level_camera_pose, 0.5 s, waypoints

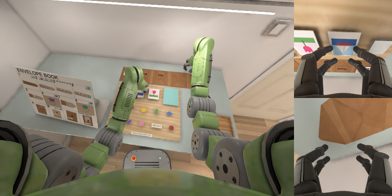R 324 600 571, 19 94 29, -84 0 55, 73, tips 18 -45 146, 18 44 146, -18 45 146, -18 -45 146. L -49 640 438, 5 94 35, -99 0 13, 51, tips 18 33 146, 18 -34 146, -18 -23 145, -18 23 145. Base. Head 0 60. Camera 681, 0 87 50, 100 0 0
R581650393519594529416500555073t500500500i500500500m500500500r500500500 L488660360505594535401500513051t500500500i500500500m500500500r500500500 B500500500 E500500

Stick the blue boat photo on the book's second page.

R566651385515594530411500546074 L488655362504594535401500513036t500493499i500511498m500499500
